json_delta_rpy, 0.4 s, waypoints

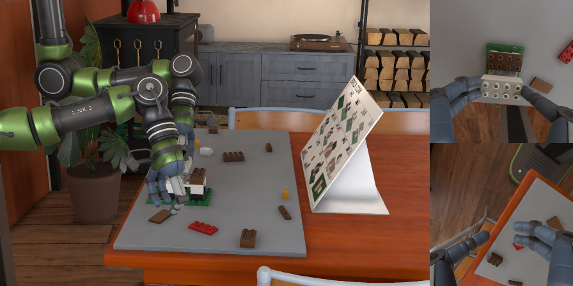R 428 -160 119, -1 0 -100, -58 82 0, 34, tips 0 -26 130, 12 25 131, -12 25 130. L 420 132 109, 0 2 -100, -3 -100 -2, 57, tips 0 37 138, 12 -37 139, -12 -37 139. Base. Camera 605 -1157 610, -8 94 -33, 100 8 0

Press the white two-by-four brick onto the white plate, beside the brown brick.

{"right": {"position": {"x": 0.0, "y": 0.1, "z": 0.1}, "thumb": {"thumb_x": 0.0, "thumb_y": -0.2, "thumb_z": 0.1}, "index": {"index_x": 0.0, "index_y": 0.2, "index_z": 0.1}, "middle": {"middle_x": 0.0, "middle_y": -0.5, "middle_z": -0.5}}, "left": {"position": {"x": 0.3, "y": -1.9, "z": -0.6}, "rotation": {"roll": -0.6, "pitch": -0.2, "yaw": -0.5}, "grip": 0.34, "thumb": {"thumb_x": 0.0, "thumb_y": -26.7, "thumb_z": -9.6}, "index": {"index_x": 0.0, "index_y": 22.3, "index_z": -5.9}, "middle": {"middle_x": 0.0, "middle_y": 22.3, "middle_z": -5.9}}, "base": {"forward": 0.1, "left": -0.2, "turn_left": 0.0}}
